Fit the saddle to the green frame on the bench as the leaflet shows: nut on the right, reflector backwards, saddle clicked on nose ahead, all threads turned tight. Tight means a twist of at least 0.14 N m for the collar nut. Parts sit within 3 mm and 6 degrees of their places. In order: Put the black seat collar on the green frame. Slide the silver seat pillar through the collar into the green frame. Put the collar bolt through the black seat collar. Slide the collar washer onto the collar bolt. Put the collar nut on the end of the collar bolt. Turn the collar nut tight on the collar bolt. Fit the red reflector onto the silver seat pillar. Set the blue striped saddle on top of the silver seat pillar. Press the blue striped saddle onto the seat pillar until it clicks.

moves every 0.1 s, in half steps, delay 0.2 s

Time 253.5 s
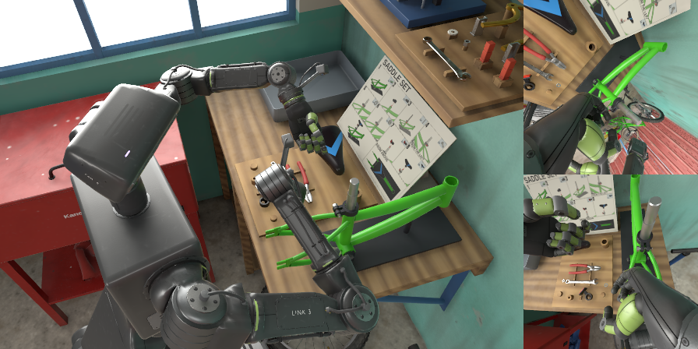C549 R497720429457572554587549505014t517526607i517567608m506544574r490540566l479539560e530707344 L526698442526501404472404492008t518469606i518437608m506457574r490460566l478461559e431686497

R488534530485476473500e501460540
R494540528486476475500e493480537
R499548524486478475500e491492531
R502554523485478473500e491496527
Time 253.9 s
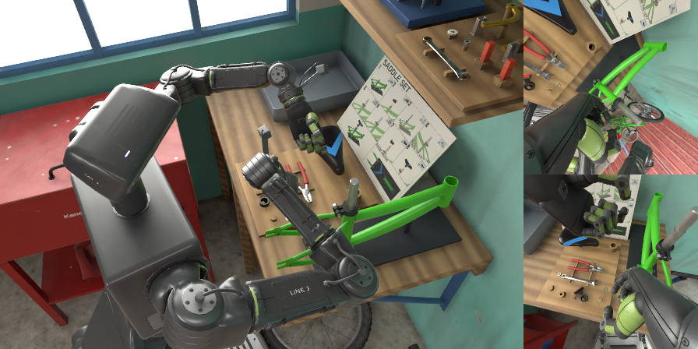C549 R495727436463584540593534515014t517526607i517567608m506544574r490540566l479539560e531700352 L526698442526501404472404492008t518469606i518437608m506457574r490460566l478461559e431686497

R508560521485478473500e489498526
R511564517486476475500e489500521
R512564515488476475500
R514564514487478473500e484516519
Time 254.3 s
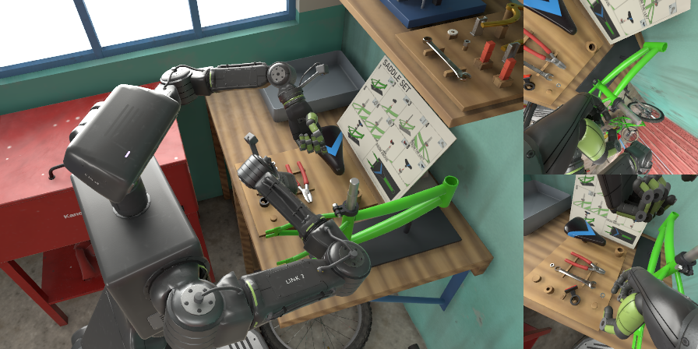C549 R497742441476595522594517530014t517526607i517567608m506544574r490540566l479539560e528698360 L526698442526501404472404492008t518469606i518437608m506457574r490460566l478461559e431686497

R514564514485478473500
R511566513486478475500
R511566513488478475500
R511566511489480476500e477528518
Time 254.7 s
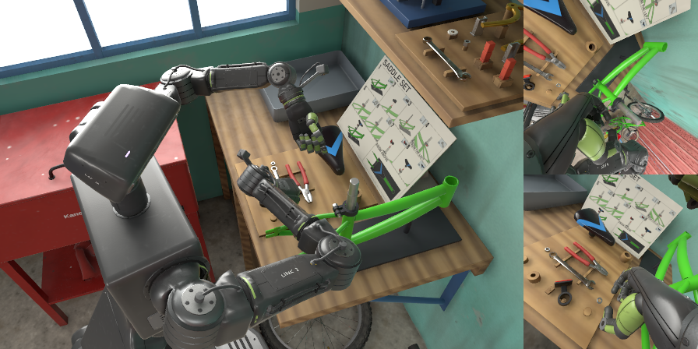C549 R500756443491599509590504544014t517526607i517567608m506544574r490540566l479539560e525701363 L526698442526501404472404492008t518469606i518437608m506457574r490460566l478461559e431686497

R507560508492486484500e474546506
R503548503497494493500e476552494
R502530499e484538491
R501514497e492518495
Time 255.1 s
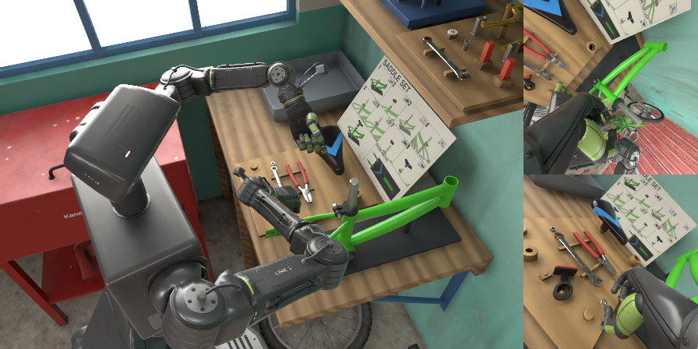C549 R503771446505600501583496555014t517526607i517567608m506544574r490540566l479539560e519710366 L526698442526501404472404492008t518469606i518437608m506457574r490460566l478461559e431686497

hold
hold
hold
hold
hold
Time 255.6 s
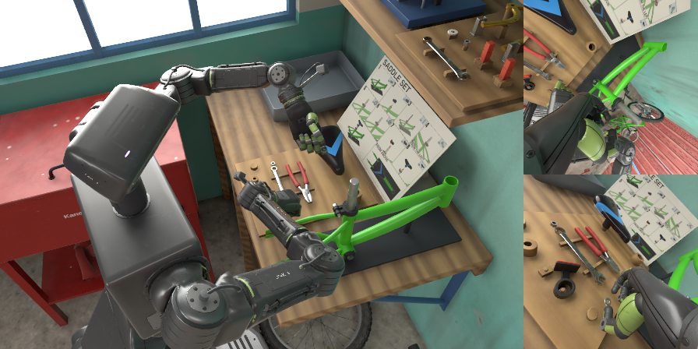C549 R503773446505600501583495555014t517526607i517567608m506544574r490540566l479539560e518712365 L526698442526501404472404492008t518469606i518437608m506457574r490460566l478461559e431686497

hold
L500496494
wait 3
R509508495500498500500
R517516493
